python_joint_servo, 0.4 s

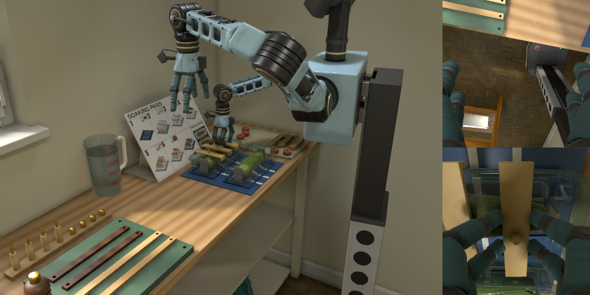R joints 68 42 -84 82 -105 79 -42, 523 -225 88, 0 0 -100, -13 -99 0, 21, tips 19 -19 130, 19 19 130, -19 18 130, -19 -19 131. L joints -4 125 26 104 129 -99 117, 385 340 465, 0 0 -100, 0 -100 0, 112, tips 19 66 131, 19 -66 131, -19 -66 131, -19 66 131. Torso joints 827. Base. Camera -126 1341 824, 35 -84 -41, -92 -38 -2
right.servo_j([1.183, 0.728, -1.460, 1.426, -1.835, 1.384, -0.739])
right.gripper.move(0.021)
right.move_thumb(0.019, -0.019, 0.130)
right.move_index(0.019, 0.019, 0.130)
right.move_middle(-0.019, 0.018, 0.130)
right.move_ring(-0.019, -0.019, 0.131)
left.servo_j([-0.063, 2.179, 0.460, 1.814, 2.260, -1.731, 2.038])
left.gripper.move(0.112)
left.move_thumb(0.019, 0.066, 0.131)
left.move_index(0.019, -0.066, 0.131)
left.move_middle(-0.019, -0.066, 0.131)
left.move_ring(-0.019, 0.066, 0.131)
torso.move(0.827)
base.move(0.000, 0.000, 0.000)

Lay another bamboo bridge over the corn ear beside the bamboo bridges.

right.servo_j([1.182, 0.730, -1.460, 1.424, -1.835, 1.382, -0.742])
right.gripper.move(0.023)
right.move_thumb(0.019, -0.021, 0.130)
right.move_index(0.019, 0.021, 0.130)
right.move_middle(-0.019, 0.020, 0.130)
right.move_ring(-0.019, -0.021, 0.131)
left.servo_j([-0.065, 2.180, 0.460, 1.813, 2.260, -1.730, 2.037])
